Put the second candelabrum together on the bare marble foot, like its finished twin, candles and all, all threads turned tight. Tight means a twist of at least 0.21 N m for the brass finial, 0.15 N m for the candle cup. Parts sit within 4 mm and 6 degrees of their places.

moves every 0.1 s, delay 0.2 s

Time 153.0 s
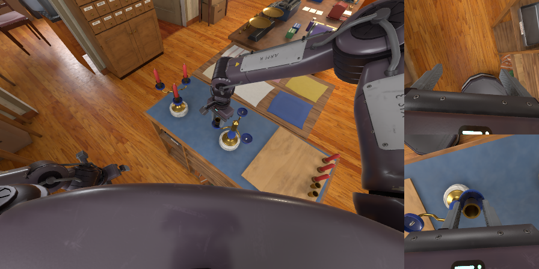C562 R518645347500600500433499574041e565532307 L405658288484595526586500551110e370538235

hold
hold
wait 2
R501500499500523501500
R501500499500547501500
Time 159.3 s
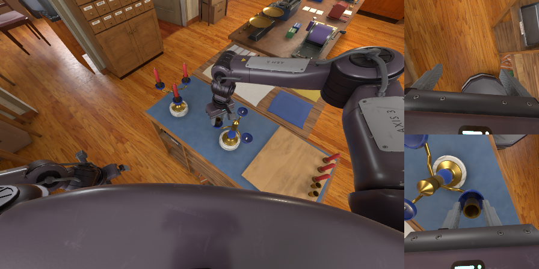C562 R518644347500600500411500455041e574548307 L405658288484595526586500551110e370537235

R512470490501498500500e511472494
R525475482502496500500e528478488
R538484472502493501500e543487481
R548494466502491501500e549493475
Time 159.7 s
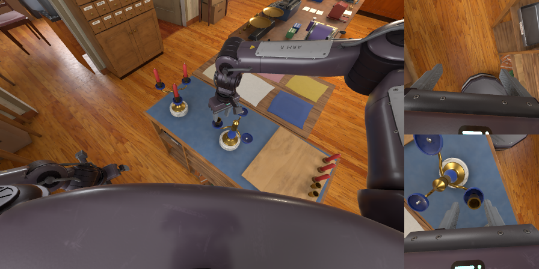C562 R521632345500600502412501453048e577537305 L405658288484595526586500551110e370537235

R552503463502490500500
R552510462502489499500
R551514462502488499500
R551517463502488498500
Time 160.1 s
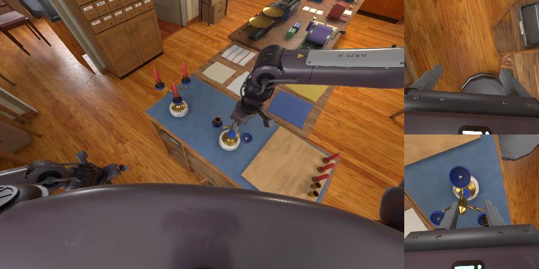C562 R542630330499600505419502441048e599533294 L405658288484595526586500551110e370537235

R552519463502488498500 L500500499
R552520463501486497500
R551521463500484497500
R550523464499482497500e525523441
